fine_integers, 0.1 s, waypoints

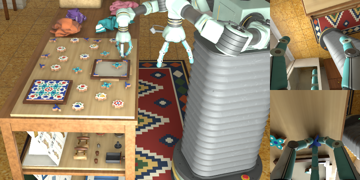R 489 -427 32, 0 0 -100, -61 79 0, 17, tips 0 -14 147, 16 9 147, -14 8 147. L 422 190 310, 0 0 -100, 0 -100 0, 142, tips 0 82 147, 71 -41 147, -71 -41 147. Base. Camera 932 1460 1018, -22 -81 -54, -97 26 1
48915,-42718,3245,-10079,29719,-8,1707,0,-1446,14662,1608,921,14705,-1441,826,14712,42189,19017,31010,-31407,-37,-48,14210,0,8200,14657,7110,-4105,14652,-7109,-4105,14653,0,0,0

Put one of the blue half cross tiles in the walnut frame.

48926,-42773,3203,-10146,29763,-12,1553,0,-1109,14735,1718,977,14656,-1533,818,14696,42153,19000,31065,-31414,-23,-39,14210,0,8202,14656,7110,-4105,14652,-7110,-4105,14652,-3,1,-1
